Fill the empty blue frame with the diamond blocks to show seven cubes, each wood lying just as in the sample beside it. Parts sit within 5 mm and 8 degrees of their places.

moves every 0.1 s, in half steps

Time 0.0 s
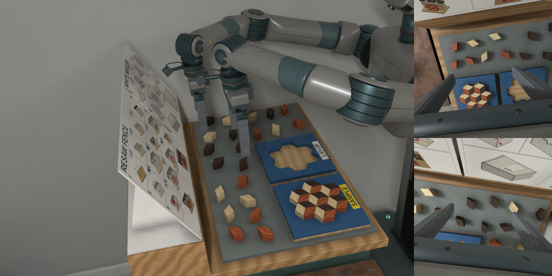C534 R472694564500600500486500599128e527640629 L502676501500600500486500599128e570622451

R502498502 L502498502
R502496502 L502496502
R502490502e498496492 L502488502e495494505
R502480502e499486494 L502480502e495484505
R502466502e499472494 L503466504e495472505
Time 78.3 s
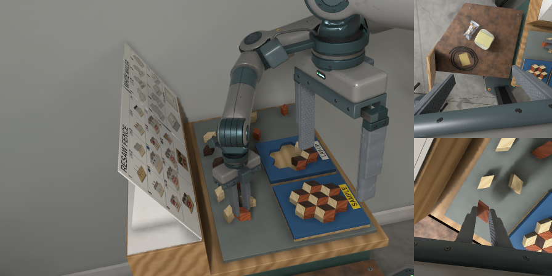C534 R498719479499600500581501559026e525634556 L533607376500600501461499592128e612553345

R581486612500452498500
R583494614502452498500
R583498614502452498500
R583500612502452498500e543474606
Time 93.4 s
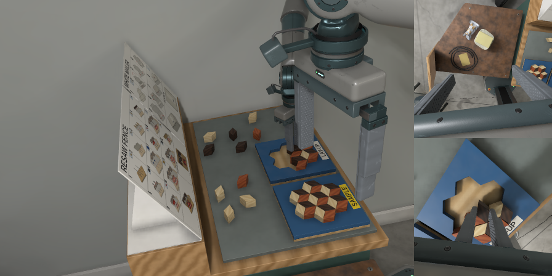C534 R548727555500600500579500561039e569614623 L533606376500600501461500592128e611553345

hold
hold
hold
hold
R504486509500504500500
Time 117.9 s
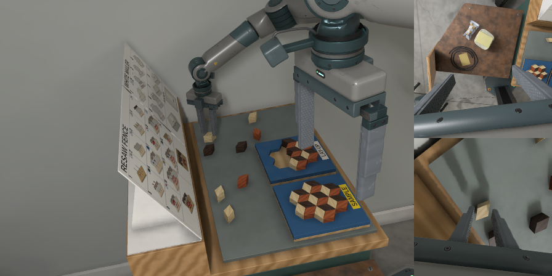C534 R474730597500600500585500447039e551624607 L533606376500600501461500592128e612553345

hold
hold
R504498497
R504498497500500500475
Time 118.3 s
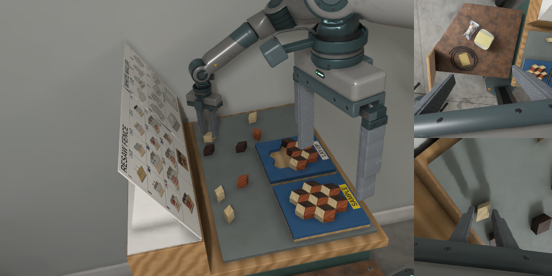C534 R474731597500600500585500447039e550625606 L533606376500600501461500592128e612553345

hold
hold
hold
R504494499500498500500
R506476499500494500500
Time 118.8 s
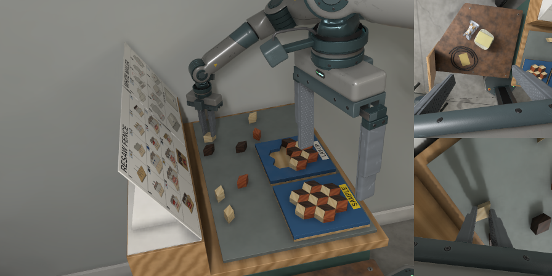C534 R474731597500600500585500447026e550625606 L533606376500600501461500592128e612553345

R507454496500488500500
R518436488500476500500
R534432477500466500500
R561442459500456500500
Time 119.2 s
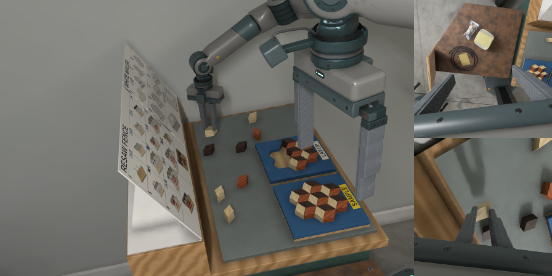C534 R477722595500600500591500459026e553620610 L533606376500600501461500592128e612553345

R585456445500454500500
R601474431500452500500
R608486426500452498500
R610494426498452498500
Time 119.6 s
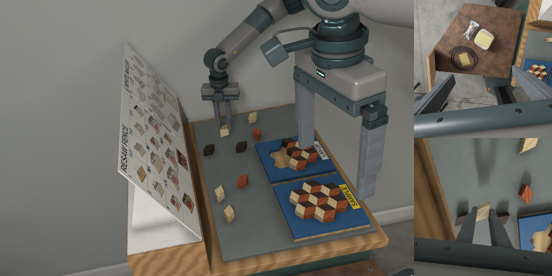C534 R492718585499600501599501484026e561614618 L533606376500600501461500592128e612553345

R612496425498452498500
R612498425498452498500
R612498425500452498500
R610498426500452498500
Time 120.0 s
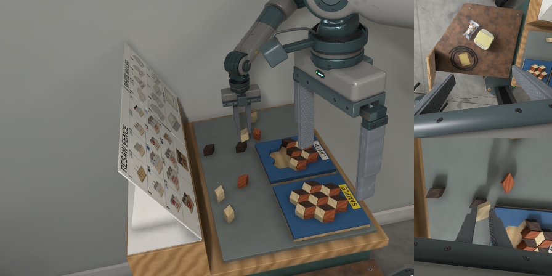C534 R509718573500600500599500511026e567612622 L533606376500600501461500592128e612553345

R610498426500452498500
R610498426500452498500
R610498426500452500500
R610498426500452500500
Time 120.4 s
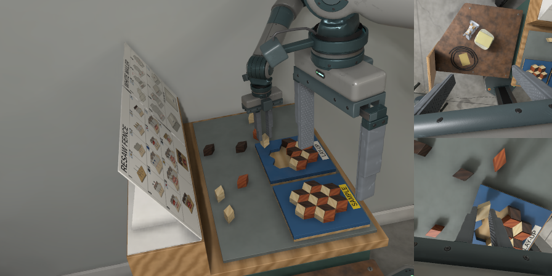C534 R526718562500600501593500537026e569611623 L533606376500600501461500592128e612553345

R606498428498452500500
R592502437498456498500
R570506452500462498500e484514489
R543506469500474498500e484510489
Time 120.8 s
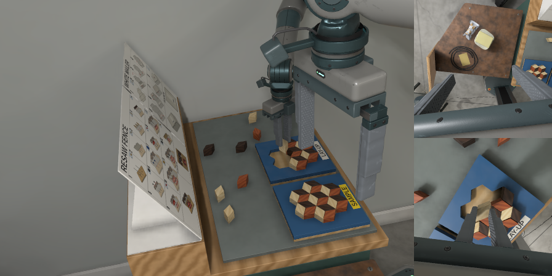C534 R539719552500600500582500558026e568613623 L533606376500600501461500592128e611553345

Re488506492
hold
hold
hold
hold
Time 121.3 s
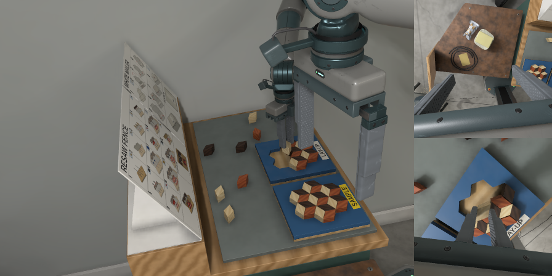C534 R541719551500600500579500561026e567614622 L533606376500600501461500592128e611553345

R504500501
R504506501
R508516500
R510528498
R510534498
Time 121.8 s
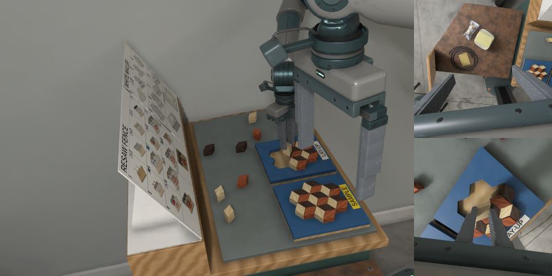C534 R542722551500600500579500561026e567614622 L533606376500600501461500592128e611553345

R508536498
R508528498
R507518496500498502513
hold
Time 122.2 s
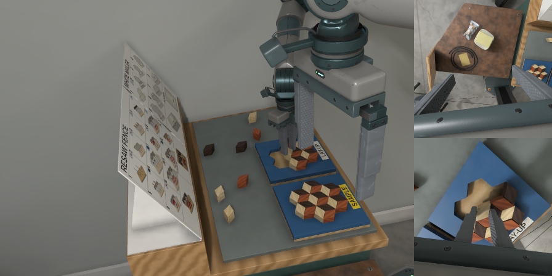C534 R542727551500600500579500561039e566617621 L533606376500600501461500592128e611553345

R504502499
R504500499500500500500
R502498500
hold
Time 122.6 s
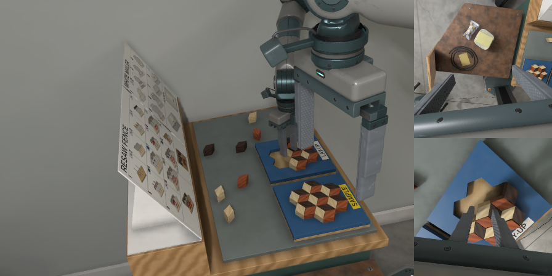C534 R542728551500600500579500561039e566617621 L533606376500600501461500592128e611553345

hold
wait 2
R500486508500506500500
R496476521500514500500
R486472552500526500500
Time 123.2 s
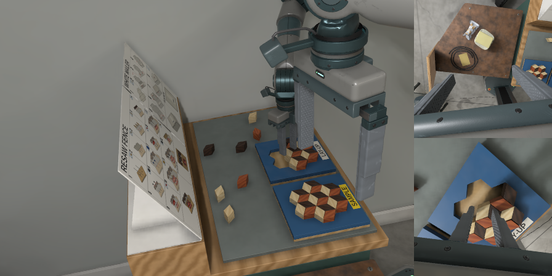C534 R542726552500600500581500559039e567616621 L533606376500600501461500592128e611553345

R475476580500534500500
R465484611500540500500
R460490626500544500500
R458494637500544500500
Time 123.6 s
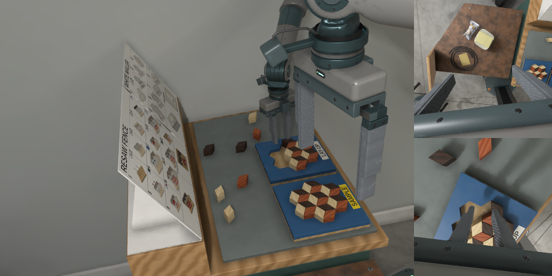C534 R537723567500600500591500542039e575609627 L533606376500600501461500592128e611553345

R456496639500544502500
R454496641500544502500
R454496641500544502500
R454496641500544502500
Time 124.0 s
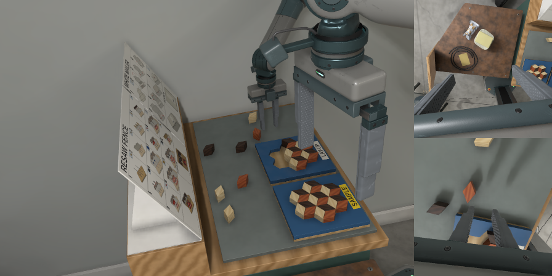C534 R530723589500600499598500519039e582602631 L533606376500600501461500592128e611553345

R454496641502544502500
R454496641502544502500
R458498637502544500500
R463508615500542500500
